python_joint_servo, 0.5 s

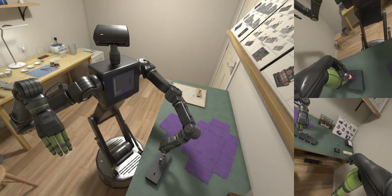R joints -26 68 82 129 94 -110 18, 256 -441 341, 0 0 -100, 100 0 0, 96, tips 15 -12 123, 21 106 124, 4 106 125, -13 107 122, -28 104 102. L joints 73 1 -71 43 102 -95 -98, 500 -29 97, 1 0 -100, 75 67 0, 4, tips 14 -36 124, 25 -61 125, 5 -50 121, -10 -43 56, -22 -42 51. Torso joints 450. Base. Camera 724 -485 835, -53 60 -60, 72 69 6
right.servo_j([-0.447, 1.183, 1.439, 2.254, 1.632, -1.925, 0.318])
right.gripper.move(0.096)
right.move_thumb(0.015, -0.012, 0.123)
right.move_index(0.021, 0.106, 0.124)
right.move_middle(0.004, 0.106, 0.125)
right.move_ring(-0.013, 0.107, 0.122)
right.move_little(-0.028, 0.104, 0.102)
left.servo_j([1.281, 0.012, -1.247, 0.743, 1.779, -1.654, -1.707])
left.gripper.move(0.004)
left.move_thumb(0.014, -0.036, 0.124)
left.move_index(0.025, -0.061, 0.125)
left.move_middle(0.005, -0.050, 0.121)
left.move_ring(-0.010, -0.043, 0.056)
left.move_little(-0.022, -0.042, 0.051)
torso.move(0.450)
base.move(0.000, 0.000, 0.000)

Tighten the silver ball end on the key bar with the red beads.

right.servo_j([-0.448, 1.185, 1.438, 2.253, 1.632, -1.924, 0.319])
left.servo_j([1.268, 0.048, -1.250, 0.808, 1.785, -1.608, -1.618])
left.gripper.move(0.019)
left.move_thumb(0.015, -0.030, 0.124)
left.move_index(0.024, -0.064, 0.125)
left.move_middle(0.007, -0.064, 0.125)
left.move_ring(-0.010, -0.039, 0.063)
left.move_little(-0.021, -0.038, 0.057)
